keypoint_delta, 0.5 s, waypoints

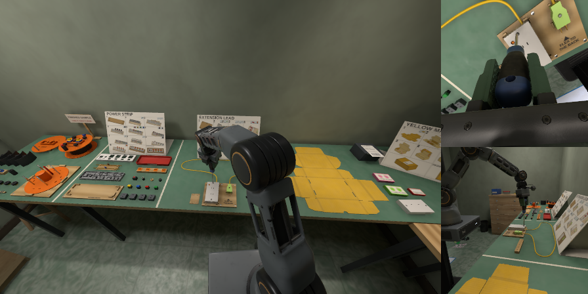R -43 541 505, 8 98 15, 88 0 -47, 31. Base. Camera 745, 0 65 76, 100 0 0

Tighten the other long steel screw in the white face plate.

R489506520568500479476500443 B500500500
